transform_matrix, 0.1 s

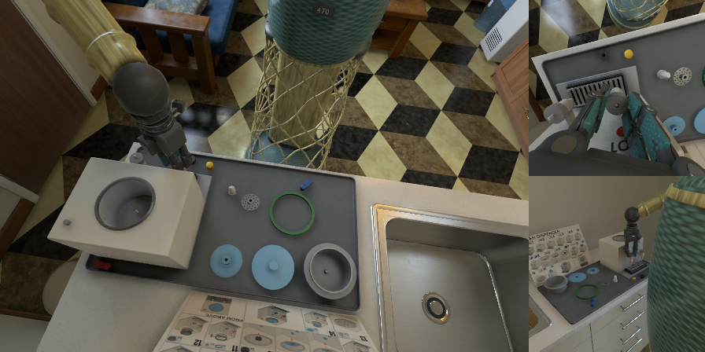R 647 -265 154, 0 0 -100, 40 92 0, 31. Base. Camera 919 -3 708, -46 -6 -88, -24 97 6
matrix: -0.917 0.400 0.002 0.647 0.400 0.917 0.004 -0.265 0.000 0.005 -1.000 0.154; gripper: 0.031
base: 0.000 0.000 0.000

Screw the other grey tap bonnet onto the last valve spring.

matrix: -0.917 0.399 0.003 0.646 0.399 0.917 0.005 -0.265 -0.001 0.006 -1.000 0.149; gripper: 0.000
